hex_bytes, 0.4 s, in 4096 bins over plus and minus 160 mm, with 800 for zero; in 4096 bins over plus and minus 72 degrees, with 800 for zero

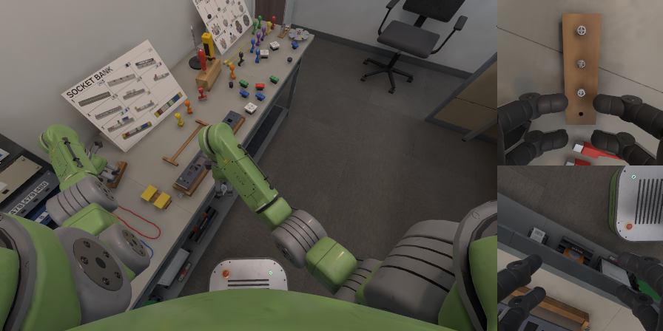R -80 684 320, 0 100 0, 2 0 -100, 71, tips 18 -44 147, 18 44 146, -18 44 146, -18 -44 146. L -562 756 368, 0 100 0, 99 0 -14, 20, tips 18 18 131, 18 -18 131, -18 -18 131, -18 18 131. Base. Camera 799, 0 87 49, 100 0 0

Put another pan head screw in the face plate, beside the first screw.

8058037FE8008008006DD8008008008008008008008008008008008007E48038F27FC7FF7E0D77800800800800800800800800800800800800800800800
